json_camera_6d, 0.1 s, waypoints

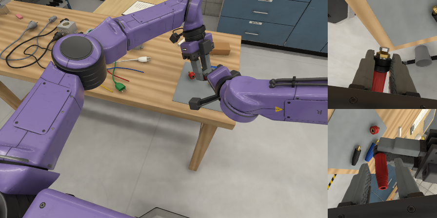R 147 -94 555, -6 -36 93, -57 -75 -32, 39. L 135 -119 617, 31 80 51, 79 -52 34, 27. Camera 574, 0 -58 -81
{"right": {"position": [0.147, -0.094, 0.555], "rotation": [-0.819, 0.551, 0.160, -0.571, -0.754, -0.324], "gripper": 0.039}, "left": {"position": [0.135, -0.119, 0.617], "rotation": [-0.534, -0.294, 0.792, 0.787, -0.516, 0.339], "gripper": 0.027}}

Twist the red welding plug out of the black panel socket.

{"right": {"position": [0.149, -0.101, 0.576], "rotation": [-0.826, 0.541, 0.158, -0.561, -0.761, -0.327], "gripper": 0.039}, "left": {"position": [0.135, -0.119, 0.617], "rotation": [-0.534, -0.293, 0.793, 0.787, -0.515, 0.339], "gripper": 0.017}}
